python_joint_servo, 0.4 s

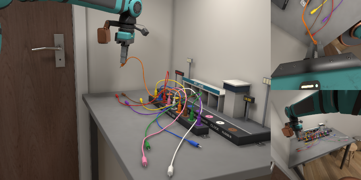R joints -30 6 91 6 85 -118, 609 346 177, -9 7 -99, -54 -84 -1, 10. Camera 292 -757 342, 31 92 -25, 95 -32 1
arm.servo_j([-0.528, 0.102, 1.595, 0.103, 1.489, -2.057])
arm.gripper.move(0.010)

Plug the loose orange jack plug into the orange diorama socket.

arm.servo_j([-0.511, 0.133, 1.603, -0.287, 1.175, -2.223])
arm.gripper.move(0.000)
